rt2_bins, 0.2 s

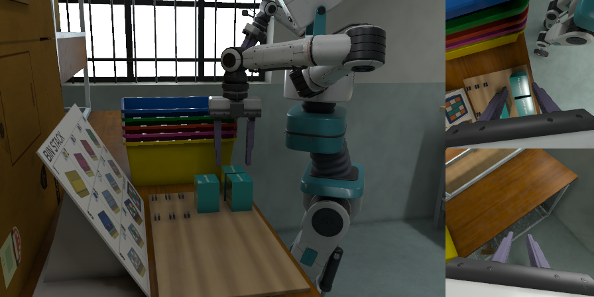R 425 -328 1209, 45 9 -89, -20 -96 -20, 38. L 205 453 1011, 0 0 -100, -90 -44 0, 68. Base. Camera -95 1447 1330, 30 -91 -27, -95 -32 2

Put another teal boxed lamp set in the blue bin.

0 128 128 128 128 128 128 180 128 127 117 129 129 129 120 128 128 128
